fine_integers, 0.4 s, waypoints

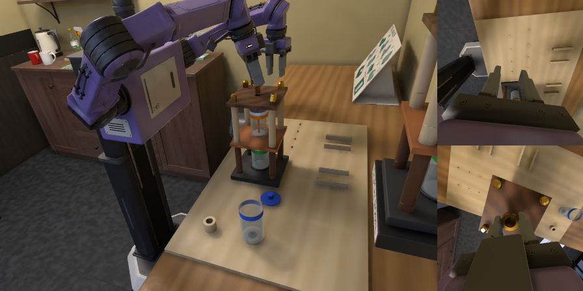R 453 4 337, 22 13 -97, 51 -86 0, 35. L 444 271 264, 0 0 -100, 97 -26 0, 38. Base. Camera 696 -769 627, -38 76 -53, 92 39 -10
45340,371,33737,-29396,-8055,-3853,3540,44357,27082,26351,-24869,-19158,29,3808,0,0,0

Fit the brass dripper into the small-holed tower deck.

45370,314,33072,-29398,-8055,-3851,0,44358,27095,26351,-24886,-19167,50,3807,0,0,0
